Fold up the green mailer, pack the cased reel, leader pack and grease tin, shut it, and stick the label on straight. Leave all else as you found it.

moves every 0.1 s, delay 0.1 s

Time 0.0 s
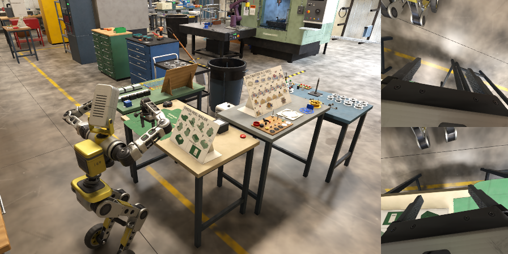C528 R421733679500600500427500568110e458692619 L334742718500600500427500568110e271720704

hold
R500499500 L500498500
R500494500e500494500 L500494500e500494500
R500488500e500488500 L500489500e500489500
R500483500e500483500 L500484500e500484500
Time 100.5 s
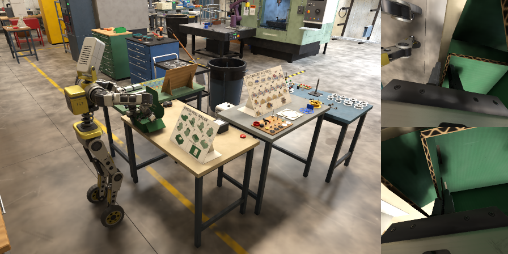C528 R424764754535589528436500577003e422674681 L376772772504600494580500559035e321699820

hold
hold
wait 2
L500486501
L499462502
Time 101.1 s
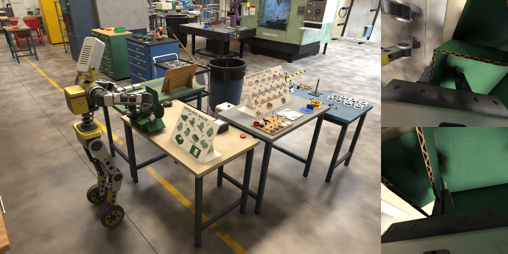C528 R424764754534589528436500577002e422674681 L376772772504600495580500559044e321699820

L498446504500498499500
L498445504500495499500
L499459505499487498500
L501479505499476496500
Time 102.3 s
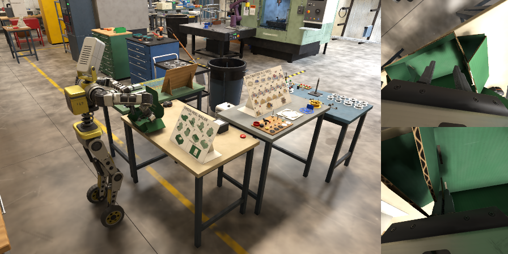C528 R424764754534590528436500576002e422674681 L377746778524597506498494600044e314692827

L502499504499472494500
L501500503499477495500
L501499504499481496500e502503497
L500500505499482497500e502502498
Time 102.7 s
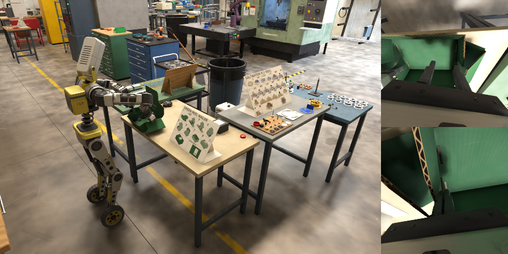C528 R424764754534590528436500576002e422674681 L377745780528595516458497591044e315696825

L495505513499486498500
L486514526500492499500
L488526529
L500541519
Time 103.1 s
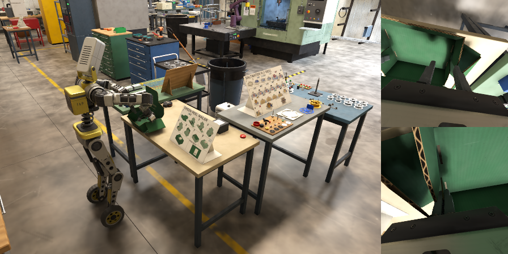C528 R424764754534590528436500576002e422674681 L375748786527594520441500580044e310698827

L507539509
L505521503
hold
hold
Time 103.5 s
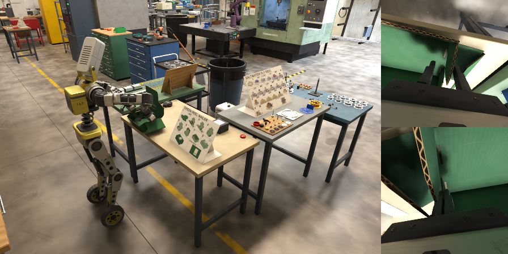C528 R424764754534590528436500577002e422674681 L375761791527594521440500580044e306702827

L503512504e499500500
L505522507500501500500
L505521506
L503516507
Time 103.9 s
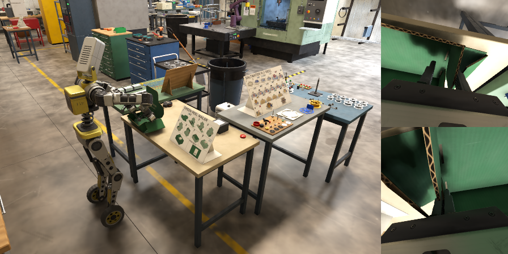C528 R424764754533590528435500576003e422674681 L377765792528594521441500581043e306703826

L507510511
L514508515
L519507517
L520509518
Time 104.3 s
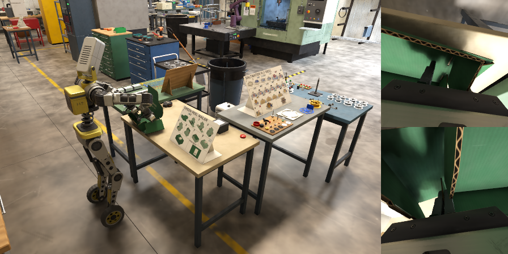C528 R423764754533590529435500576003e422674681 L380769795527594520442500581043e307704825

L513510514
hold
hold
hold
